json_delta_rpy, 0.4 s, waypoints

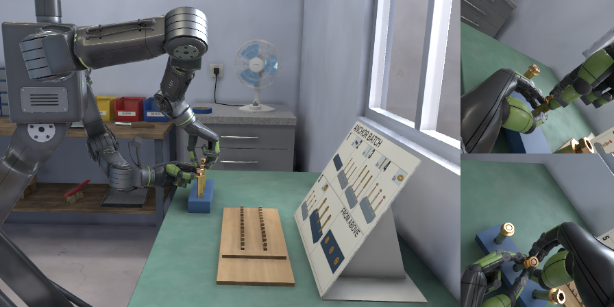R 421 -59 113, -1 -1 -100, 98 18 -1, 14, tips 15 30 124, 24 60 125, 6 59 126, -10 40 66, -21 40 59. L 411 -53 77, 89 -43 -14, -44 -90 0, 10, tips 16 -33 124, 23 -59 125, 6 -58 125, -10 -43 56, -22 -42 51. Base. Camera 186 -1312 441, 24 94 -23, 97 -24 2

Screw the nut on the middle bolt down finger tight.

{"right": {"position": {"x": -1.6, "y": 2.4, "z": -3.7}, "rotation": {"roll": -0.4, "pitch": -0.1, "yaw": -37.9}, "grip": 0.01, "thumb": {"thumb_x": 2.9, "thumb_y": 27.4, "thumb_z": -10.3}, "index": {"index_x": -2.1, "index_y": -12.6, "index_z": -5.1}, "middle": {"middle_x": -1.0, "middle_y": -13.4, "middle_z": -7.2}, "ring": {"ring_x": 0.1, "ring_y": -0.1, "ring_z": -5.2}, "little": {"little_x": 0.5, "little_y": 0.0, "little_z": -3.1}}, "left": {"position": {"x": 0.4, "y": -0.1, "z": -2.0}, "rotation": {"roll": 0.2, "pitch": 0.2, "yaw": -0.1}, "grip": 0.00, "thumb": {"thumb_x": 0.8, "thumb_y": -26.4, "thumb_z": -10.8}, "index": {"index_x": -1.7, "index_y": 13.1, "index_z": -5.2}, "middle": {"middle_x": -1.0, "middle_y": 12.8, "middle_z": -6.4}, "ring": {"ring_x": -0.1, "ring_y": -0.2, "ring_z": -0.2}, "little": {"little_x": 0.6, "little_y": 0.4, "little_z": 0.1}}, "base": {"forward": 0.1, "left": 0.0, "turn_left": 0.0}}
